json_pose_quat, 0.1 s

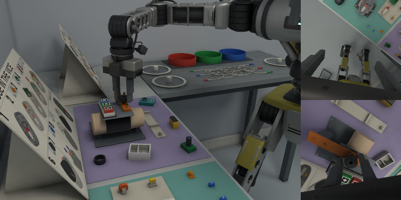R 436 -363 123, 3 1 -100, -33 94 0, 34. L 382 130 391, 0 0 -100, 0 -100 0, 110. Base. Camera 888 267 454, -61 -68 -41, -74 67 -1
{"right": {"position": [0.436, -0.363, 0.123], "rotation": [0.017, -0.169, 0.985, 0.003], "gripper": 0.034}, "left": {"position": [0.382, 0.130, 0.391], "rotation": [0.000, 1.000, 0.001, 0.000], "gripper": 0.110}, "base": [0.000, 0.000, 0.000]}

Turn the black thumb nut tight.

{"right": {"position": [0.437, -0.363, 0.123], "rotation": [0.004, -0.414, 0.910, 0.000]}}
